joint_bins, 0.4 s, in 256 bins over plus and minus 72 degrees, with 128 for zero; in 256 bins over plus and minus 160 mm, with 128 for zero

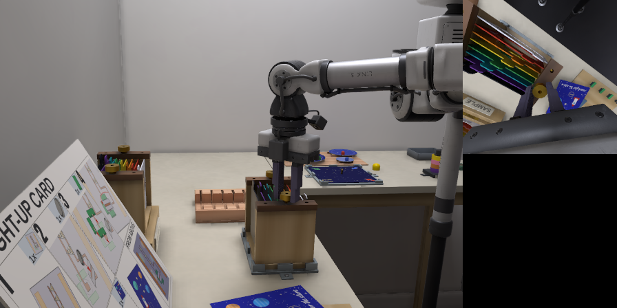R joints -108 104 87 129 77 84 -83, 513 248 165, -1 -1 -100, -89 46 0, 26. Torso joints 653. Base. Camera 456 1110 454, 19 -95 -24, -98 -19 1

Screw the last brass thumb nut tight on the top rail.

129 122 125 128 131 135 211 0 128 128 128 128
